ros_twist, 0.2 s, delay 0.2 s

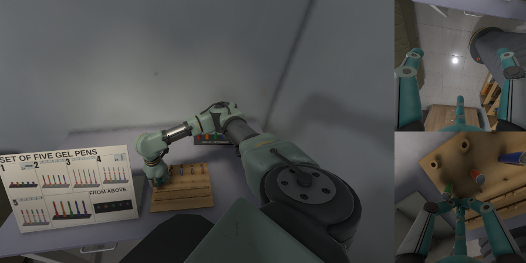R 460 -197 39, 0 0 -100, -99 12 0, 3, tips 0 -11 147, 7 5 146, -8 5 147. L 359 269 369, 0 0 -100, 0 -100 0, 142, tips 0 82 147, 71 -41 147, -71 -41 147. Base. Head -45 42. Camera 85 -58 668, 52 -52 -67, -71 -71 0

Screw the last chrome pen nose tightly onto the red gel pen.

right_twist: {linear: {x: 0.016, y: -0.053, z: 0.169}, angular: {x: 0.00, y: 0.00, z: -0.05}}
right_gripper: {position: 0.000}
right_thumb: {thumb_x: 0.000, thumb_y: 0.000, thumb_z: 0.000}
right_index: {index_x: 0.001, index_y: -0.005, index_z: -0.002}
right_middle: {middle_x: -0.001, middle_y: -0.006, middle_z: 0.002}
left_twist: {linear: {x: 0.000, y: 0.000, z: 0.000}, angular: {x: 0.00, y: 0.00, z: 0.00}}
left_gripper: {position: 0.142}
left_thumb: {thumb_x: 0.000, thumb_y: 0.000, thumb_z: 0.000}
left_index: {index_x: 0.000, index_y: 0.000, index_z: 0.000}
left_middle: {middle_x: 0.000, middle_y: 0.000, middle_z: 0.000}
cmd_vel: {linear: {x: 0.000, y: 0.000}, angular: {z: 0.00}}
head: {pan: 0.00, tilt: 0.00}
